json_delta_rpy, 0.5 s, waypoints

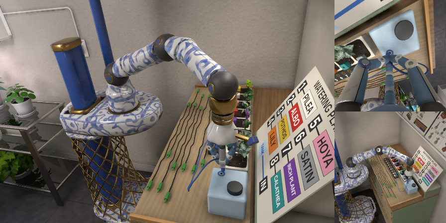R 564 -346 148, -1 -2 -100, -82 -58 2, 2, tips 0 -11 145, 8 2 147, -9 2 147. Base. Camera 622 -910 661, -31 81 -50, 95 29 -11

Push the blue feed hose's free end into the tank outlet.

{"arm": {"position": {"x": 0.3, "y": -0.5, "z": 3.0}, "grip": 0.00, "thumb": {"thumb_x": 0.0, "thumb_y": 2.2, "thumb_z": -0.9}, "index": {"index_x": -8.8, "index_y": -2.3, "index_z": -4.3}, "middle": {"middle_x": 9.3, "middle_y": -2.1, "middle_z": -4.1}}}
